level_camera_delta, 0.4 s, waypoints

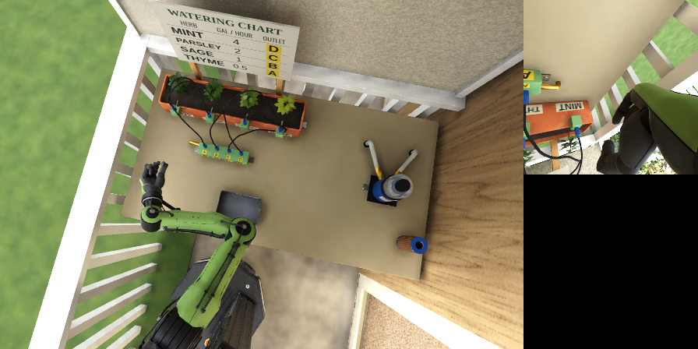R -365 1037 217, 25 -2 97, -66 73 18, 16, tips 17 25 106, 17 69 107, 6 44 74, -10 40 66. Base. Camera 1234, -1 99 16, 100 1 0

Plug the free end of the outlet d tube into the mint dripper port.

R519509479499494465501t500500500i500499501m500500500r500500500 B500500500
